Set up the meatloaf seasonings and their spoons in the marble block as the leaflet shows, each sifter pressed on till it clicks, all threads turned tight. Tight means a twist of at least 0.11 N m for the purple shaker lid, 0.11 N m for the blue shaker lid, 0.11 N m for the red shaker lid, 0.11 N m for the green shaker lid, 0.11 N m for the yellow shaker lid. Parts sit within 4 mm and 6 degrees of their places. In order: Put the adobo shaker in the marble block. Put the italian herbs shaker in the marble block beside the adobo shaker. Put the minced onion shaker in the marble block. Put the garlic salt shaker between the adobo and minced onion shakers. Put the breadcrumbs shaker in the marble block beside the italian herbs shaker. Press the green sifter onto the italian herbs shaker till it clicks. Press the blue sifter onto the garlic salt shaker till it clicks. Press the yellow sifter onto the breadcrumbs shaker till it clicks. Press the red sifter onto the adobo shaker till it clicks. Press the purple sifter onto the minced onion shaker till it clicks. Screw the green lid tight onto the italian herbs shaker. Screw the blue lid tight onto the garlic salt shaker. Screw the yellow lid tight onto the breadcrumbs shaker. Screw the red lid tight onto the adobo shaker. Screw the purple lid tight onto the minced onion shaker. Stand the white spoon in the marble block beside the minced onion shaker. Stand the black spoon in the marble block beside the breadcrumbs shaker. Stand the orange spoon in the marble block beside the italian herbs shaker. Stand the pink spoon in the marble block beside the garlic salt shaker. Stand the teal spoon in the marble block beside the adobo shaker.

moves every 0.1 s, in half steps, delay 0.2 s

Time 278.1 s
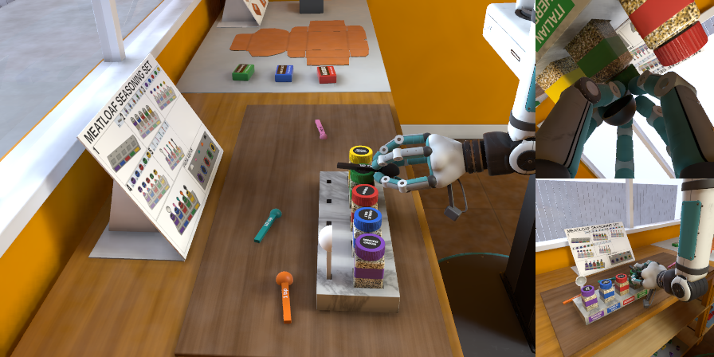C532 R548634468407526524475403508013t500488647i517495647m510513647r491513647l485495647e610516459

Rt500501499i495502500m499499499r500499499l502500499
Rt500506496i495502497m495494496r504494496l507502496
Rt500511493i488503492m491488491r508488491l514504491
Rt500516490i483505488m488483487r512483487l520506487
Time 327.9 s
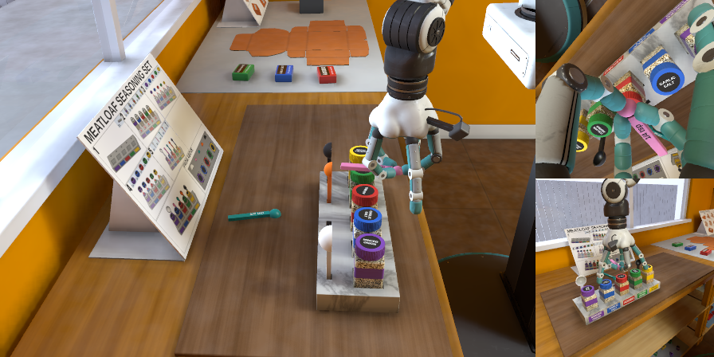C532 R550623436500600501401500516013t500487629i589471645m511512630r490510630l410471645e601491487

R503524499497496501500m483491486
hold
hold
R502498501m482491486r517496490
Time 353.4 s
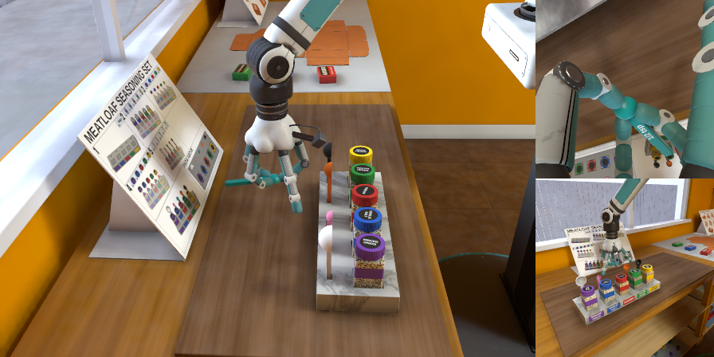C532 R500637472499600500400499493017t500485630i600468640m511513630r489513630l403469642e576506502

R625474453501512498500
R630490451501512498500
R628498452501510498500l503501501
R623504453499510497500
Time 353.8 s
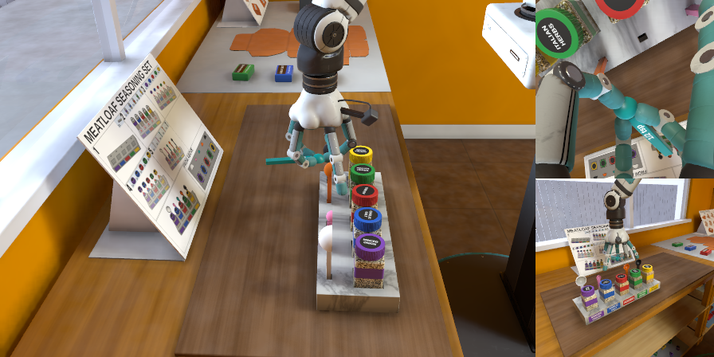C532 R525627462499600500400499501017t500485630i597469642m511513630r489513630l407470644e591492498

R606512460498508499500
R579524472500506500500m488493491r512492491l501500500
R547524484
hold
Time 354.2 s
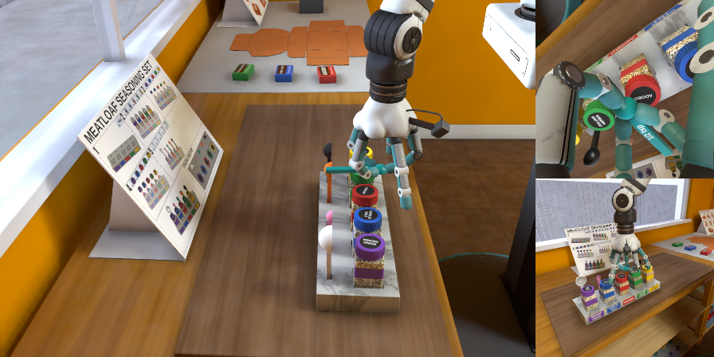C532 R549629452499600500400499508017t500485630i597469642m511513630r489513630l410471645e600488493

R504500501
hold
hold
R502508501499500502500t500510492m487493490r513492490
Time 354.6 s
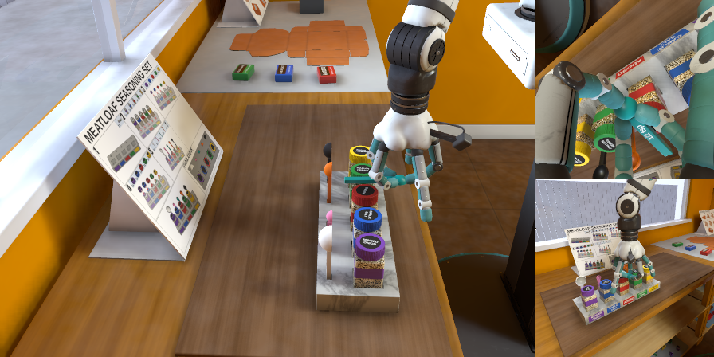C532 R553631450500600500400499509017t500485630i597469642m511513630r489513630l411471645e600488492

R502518501500500506500
R502522501
R502520501
R502512501499498502500
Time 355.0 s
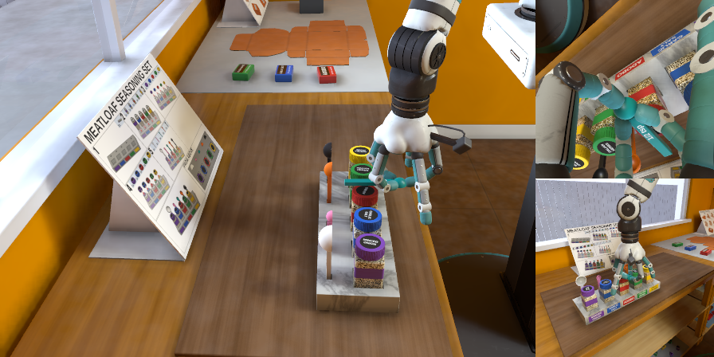C532 R553634450497600501400497509017t500485630i597469642m511513630r489513630l411471645e600490491

hold
hold
Rt500509493r514493490
R501498503t500507495m490494493r511494493
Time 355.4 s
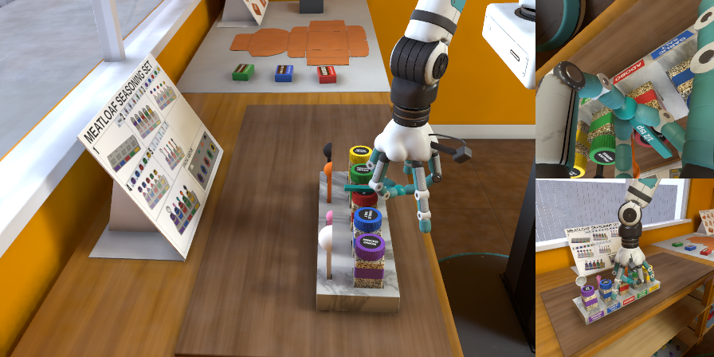C532 R553637450496600500400496508017t500485630i597469642m511513630r489513630l411471645e599491490

Rt500502498m496498498r504498498
Rt500499500m499500500r500499500
Rm500501500r500501500
Rr500501500
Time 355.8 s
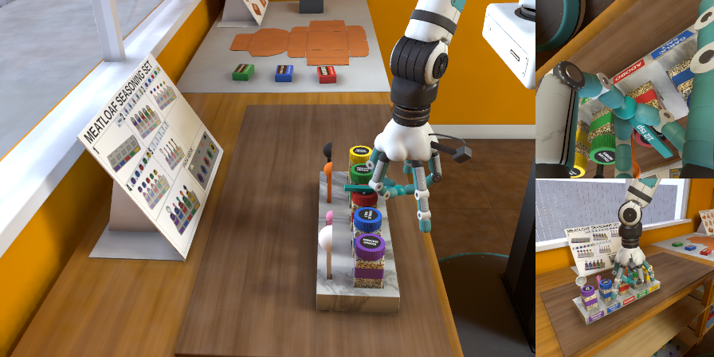C532 R553637450496600500400496508019t500484630i597469642m512513631r488513631l411471645e599491490

Rt500499499m500501499
Rt500497500i501500499m501503500r499503500l498500499
Rt500491501i506498496m504507500r497508500l491497495
Rt500488502i510497493m506512502r494513501l487496493
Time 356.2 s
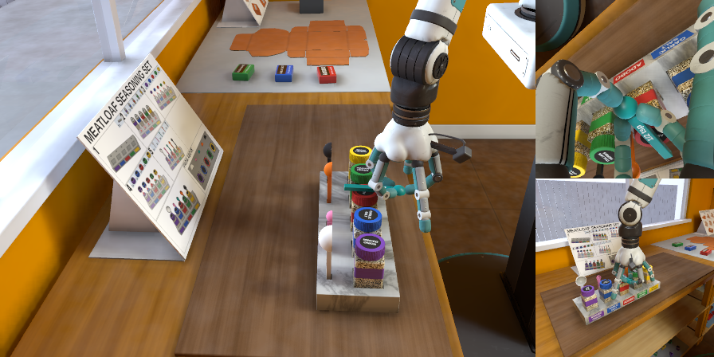C532 R553637450496600500400496508022t500482630i596469642m513515630r487514631l411471645e599491490

Rt500490502i510496492m506511502l483494489
Ri507497494m503505501r497505501l486495490
Ri507498494m501501501l490497493
R502496501t500499500i506498495l494498495
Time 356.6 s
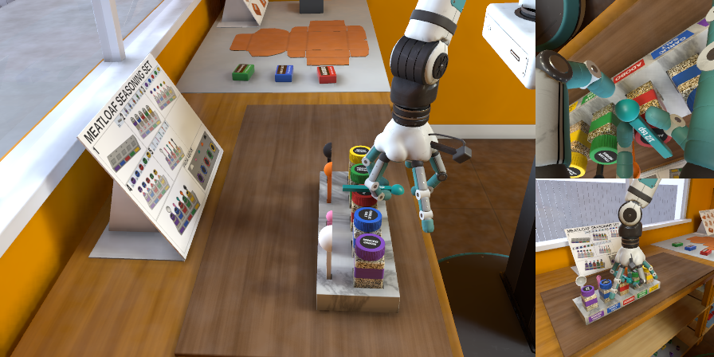C532 R553637450496600500400496508047t500470632i606465635m519526632r481526632l394465635e599491490

R502484501
R502474501l499500499
R503480503l497499497
hold
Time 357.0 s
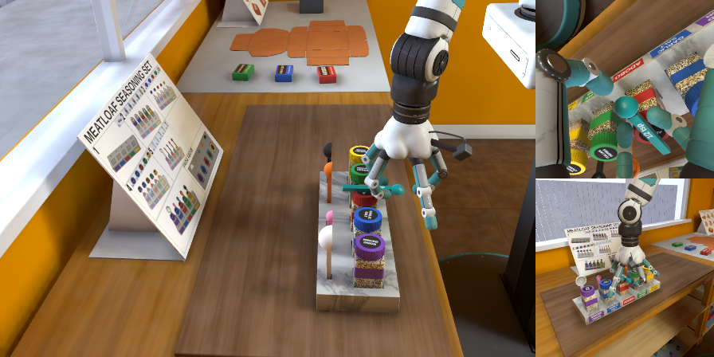C532 R553634450496600500400496508047t500469632i612463630m519525633r481526632l390464631e600489491

hold
hold
Rt500506504i502499497m496495502r504495502l496499495
Ri490503508l507502506
Ri489504509m496495502r504495502l509503508
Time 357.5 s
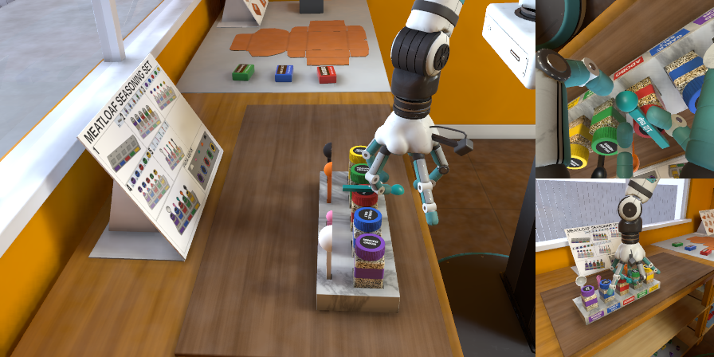C532 R553633450496600500400496508045t500470633i613463629m518525633r482525633l388464630e600489491

Rt500501502i486505511m498497502r503496502l514504511
Rt500500502i485505509m499499503r501498503l515505510
Ri485505509m500500503r500500503l515505509
Ri484505508m501501504r499501504l515505508
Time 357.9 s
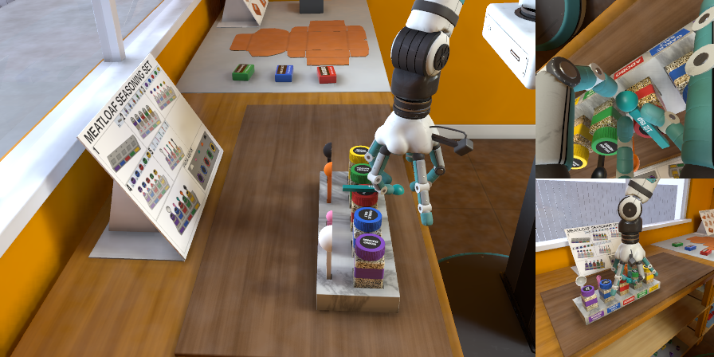C532 R553633450496600500400496508034t500474637i595469643m515520637r486520636l402468641e600489491

Ri484505506m502502504r498502504l516505507
Ri484505506m502503504r498503504l516505506
Ri484505504m503504504r498503504l517505505
Rt500499501i486505503m503504504r498503504l517506504
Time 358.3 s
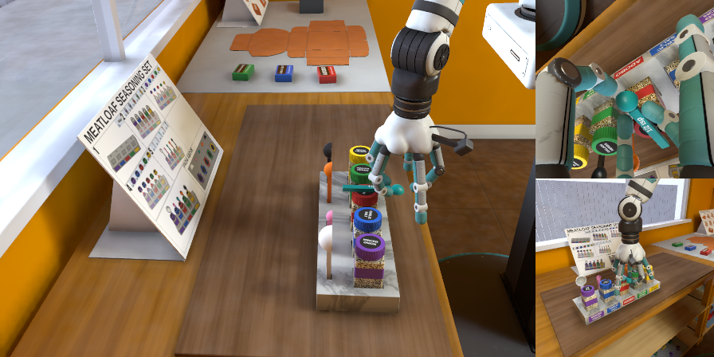C532 R553633450496600500400496508038t500475638i576475652m516522642r484522641l421474651e600489491

Ri491503502m503504503r497503503l516505503
R501498503497502501500t500496504i493502501m502503503r498503503l512504502
R501498503485508508500t500492507i495502500r498503502l509503501
R501496504472512514500i497501500
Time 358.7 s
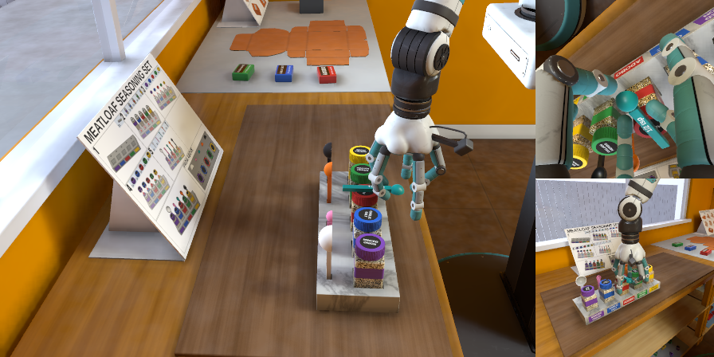C532 R553633450496600500400496509046t500473640i562480655m520527646r481526645l440480655e601489492

R501496509473512516500t500495504i497501500l504501500
R502498507478510516500i496501500l503501499
R504498501480508515500
R503498503485508520500i497501500l503501499
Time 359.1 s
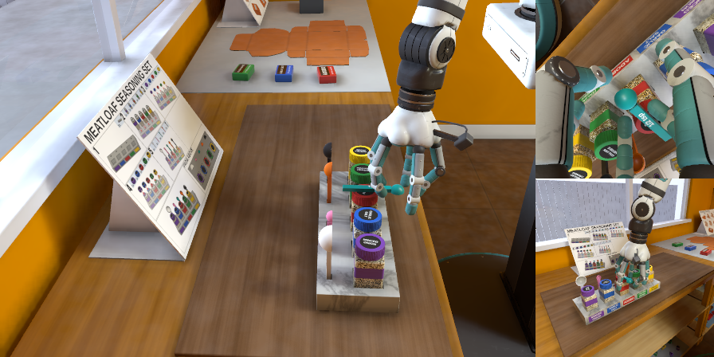C532 R552633450484597482403488519053t500465647i557481655m520528647r480528646l446482655e603485496

R503500505487510538500i497501499l504502499
R505502504490512549500l505502499
R505502504499508552500i497501499l505502499
R504502501508504551500i496501499l505501499
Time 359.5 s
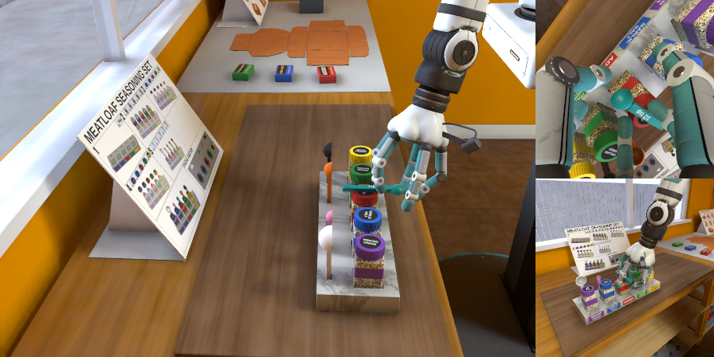C532 R552633451459588475410466528053t500465647i553483655m520528647r480528646l450484654e606484494

R502504501518504553500i495502499l505501499
R501506498526504555500i495502499l504501499
R499506497530504556500i495502499l504501499
R495504496532506557500i495501499l503501499
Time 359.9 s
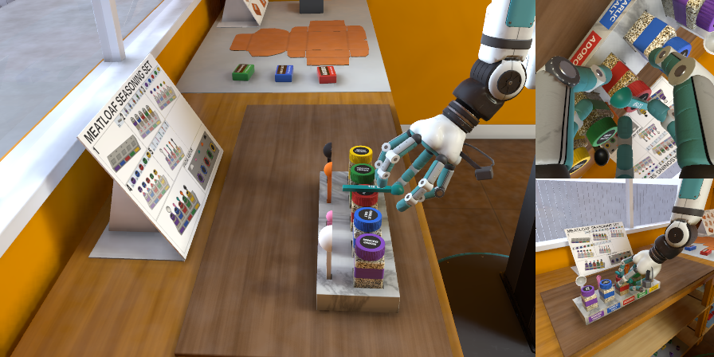C532 R551634451427567487432431523053t500465647i548485653m520528647r480528646l456485652e609492479

R491504497532512555500i496501499l503501498
R488504498531516553500i496501499l503501498
R492502499523514539500i497501499l503501498
Ri497501498l504501498
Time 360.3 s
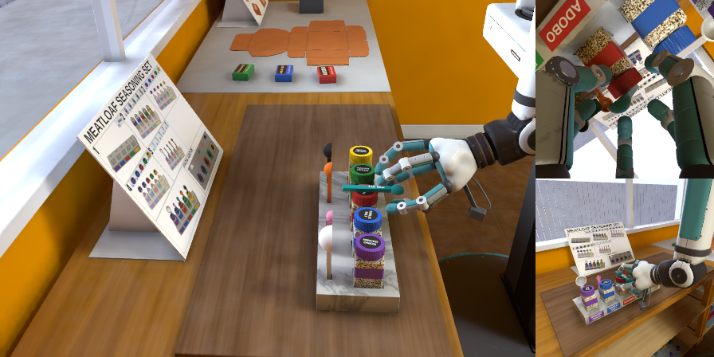C532 R548633451406534506466406507053t500465647i543486652m520528647r480528646l460487651e613511461

Ri497501498l504502498
Ri497501498l504502498
Ri496501498l503501498
Ri496501498
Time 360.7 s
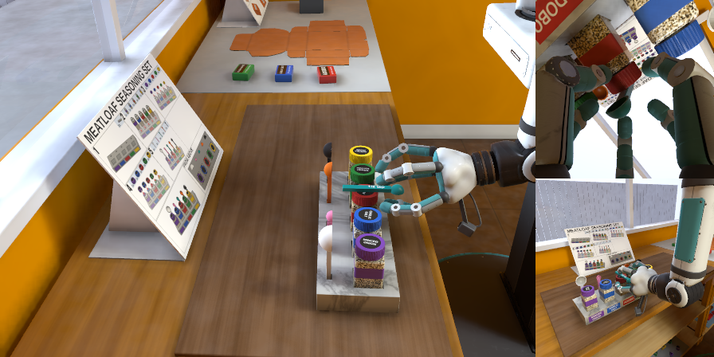C532 R548633451404527510474404504053t500465647i539487650m520528647r480528646l465489648e613516458

Ri496501498l501500499
R500500500i497501498
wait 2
Rt500502500m499498500r501499501l502501500
Rt500507502i495502501m497496501r503496501l505502501
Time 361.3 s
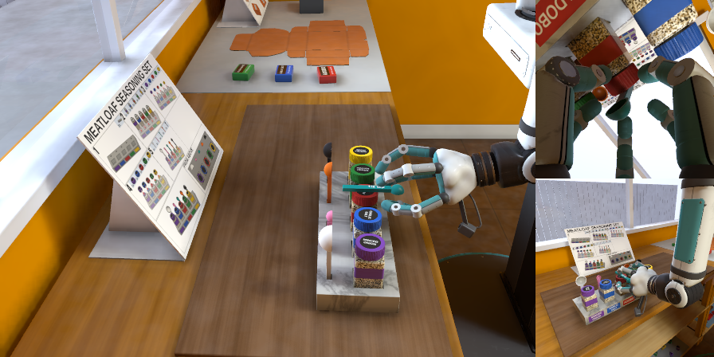C532 R548634451404527510474404504053t500465647i533489647m520528647r480528646l467489647e613516458

Rt500507502m497496501
Rt500507502i495502501m497496501r503496501l505502501
Rt500508501i495502501m497496501r503496501l505502501
Rt500510500i495502501m497496501r503496501l505501501
Rt500512498i495502501m497496501r503496501l505501501
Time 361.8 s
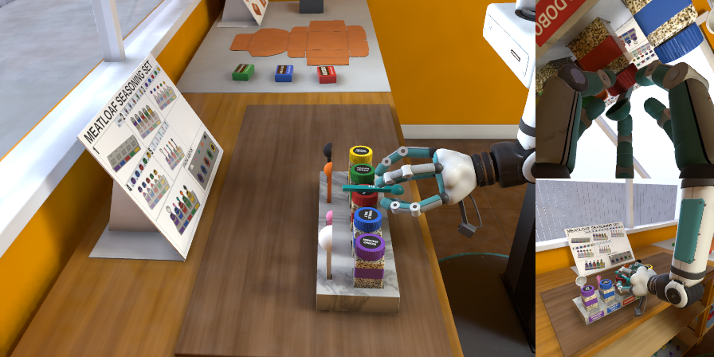C532 R547634451404527510474404504041t500473649i529491648m517524648r483524648l472491648e613516458

Rt500510497i495502500m497496500r503496500l505501500
Ri495502500m497496500r503496500l505502500
Ri495501500m497496500r503496500l505502500
Ri495501500m497496500r503496500l505502500
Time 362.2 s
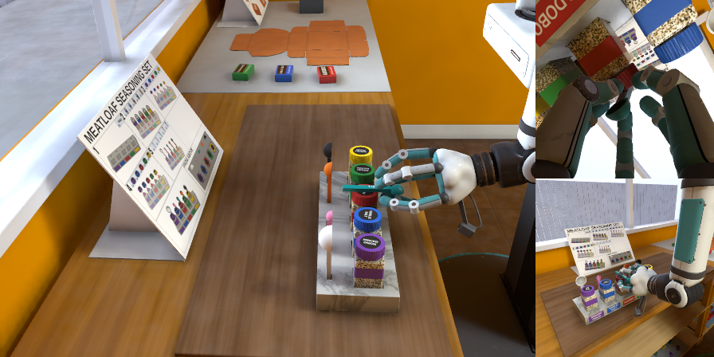C532 R547634451404527510474404504025t500486647i523493649m514519649r486519649l478493649e613516458

Ri495501500m497496500r503496500l505502500
Ri495502500m497495500r503496500l505502500
Ri494502499m496495499r503496500l506502499
Ri493502498m495494498r504495499l507502498
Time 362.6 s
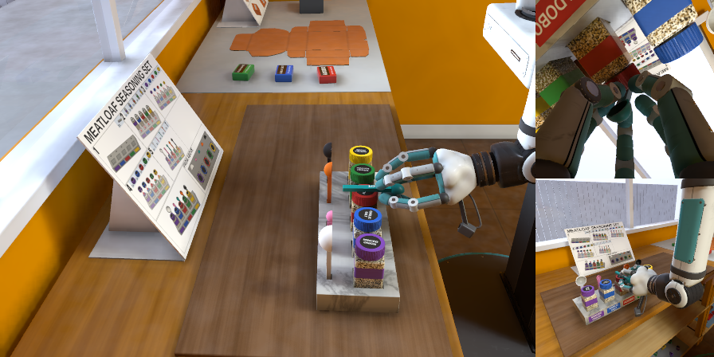C532 R547634451404527510474404504017t500488647i518494649m511515650r489515649l483495649e613516458

Ri492503497m495494497r504494498l507502498
R501496504i493502498m495493496r504494497l508502497
Ri492503497m494491495r505492496l509503496
Rt500501500i491503496m493491494r506492495l510504495
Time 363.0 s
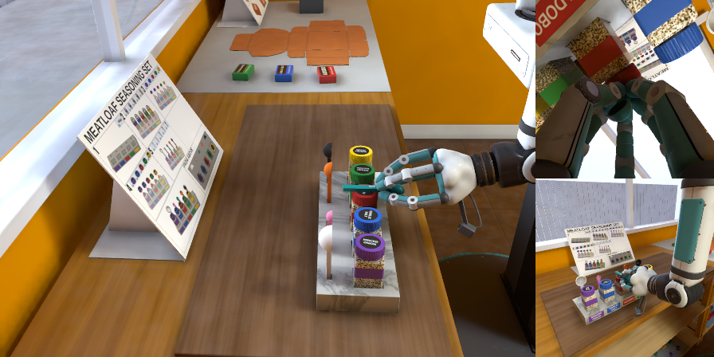C532 R548634451404527510474404504010t500488647i512496649m508510649r492511649l487496649e613516458

Rt500502500i489505494m493491494r506492495l511504494
Rt500503499m493491493r507491494l511505494
Rt500504498i490506494
hold
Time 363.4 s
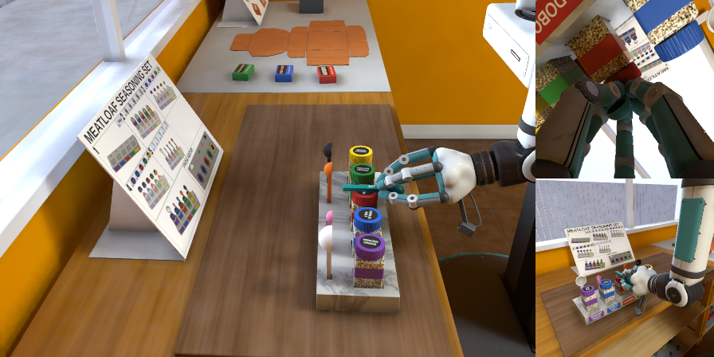C532 R547633451404527510474404504007t500487647i512495649m506508648r493509648l488495649e613516458

hold
hold
hold
hold
hold
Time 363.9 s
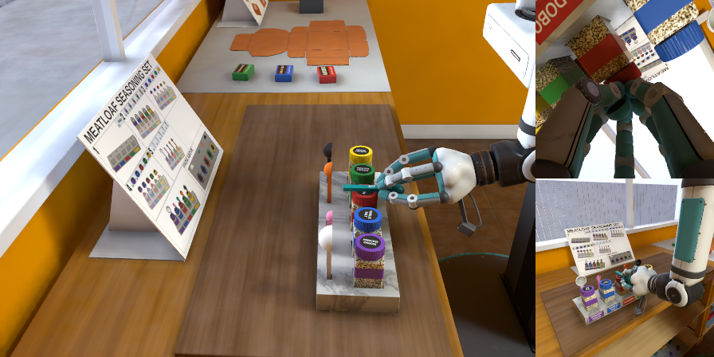C532 R547633451404527510474404504007t500487647i512496649m506508647r493509648l488495649e613516458

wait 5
R496480505490498486500
R490460509480494472500
R487452515472494463500
R484456516468494456500
R478462516465496452500
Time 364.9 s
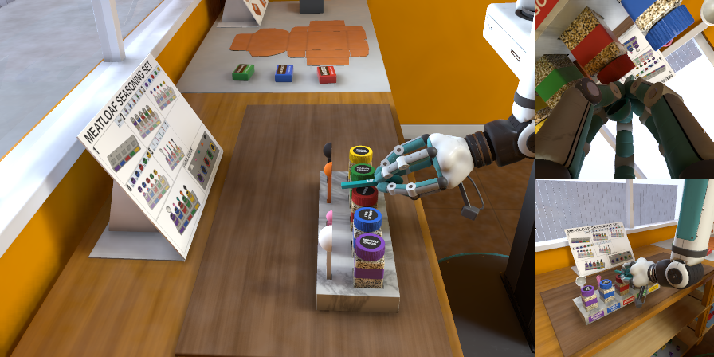C532 R546627452410544503457411515007t500488647i512496649m506508647r493509648l488495649e612500469

R473466518466498451500
R466470518467496447500
R463476517470494446500
R459482516481492445500
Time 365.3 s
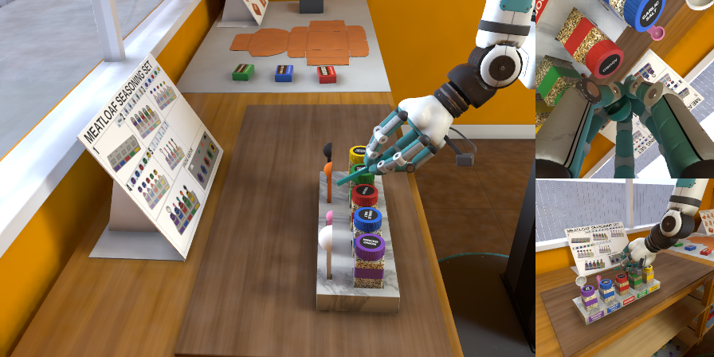C532 R541621455432572485428439533007t500488647i512496649m506508647r493509648l488496649e610482494

R455488514489488444500
R458492507496486450500
R465500503503486461500
R472506503509486467500
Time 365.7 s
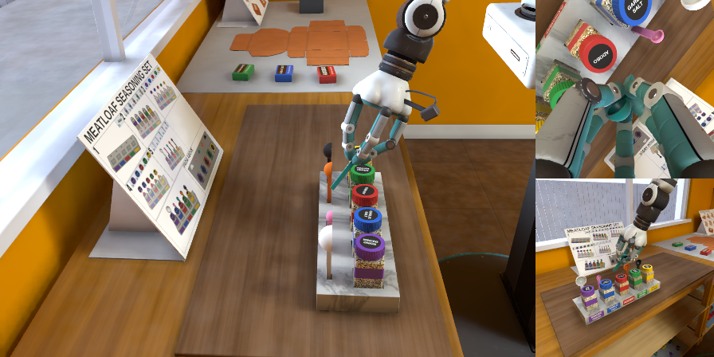C532 R532619457467590473408476531007t500488647i512496649m506508647r493509648l488496649e604480506

R472508497513484467500
R468514489520480465500
R464522482527476463500
R471534480530478468500
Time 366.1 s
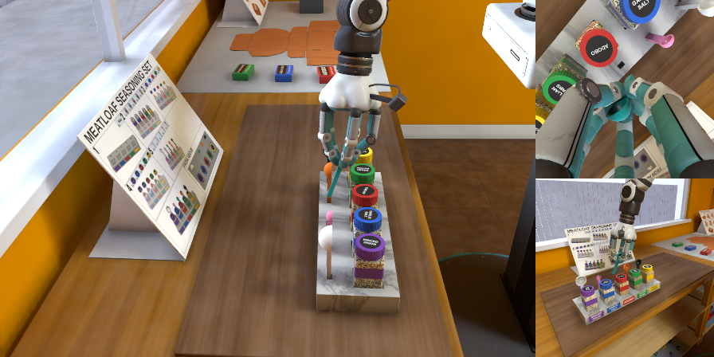C532 R526621456495598480402499518007t500488647i512496649m506508647r493509648l488496649e593488503

R482540484527482477500
R494524492514490490500
R501504498
hold
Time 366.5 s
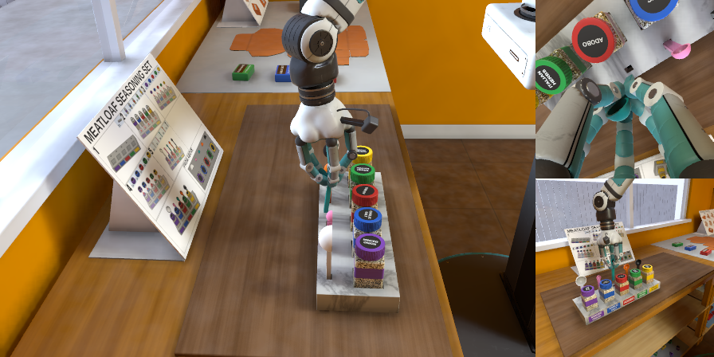C532 R521629453515599499401515506007t500488647i512496649m506508647r493509648l488496649e582503495

hold
R500506500499504491500
R500512500499508483500
R500514500500506487500
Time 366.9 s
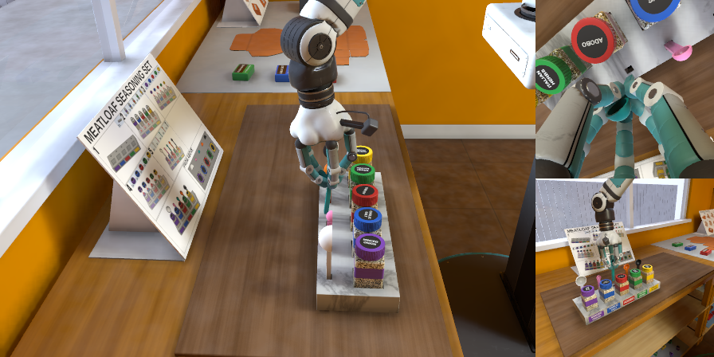C532 R521629453517599498402517507007t500488647i512496649m506508647r493509648l488496649e581504495

R502514501
R504512501
R503510503
R501510503
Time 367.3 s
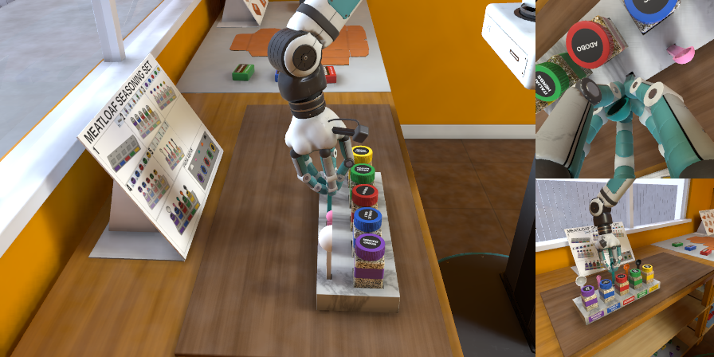C532 R521632453522597498403523510007t500488647i512496649m506508647r493509648l488496649e578509494

R501510503
R504510501
R504512501
hold
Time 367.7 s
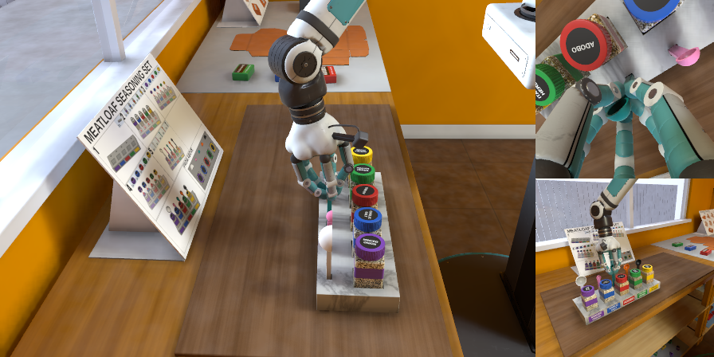C532 R521635453522597498403522510007t500488647i512496649m506508647r493509648l488496649e577510494

hold
hold
R501498503
R501500503
R501508503500498500500
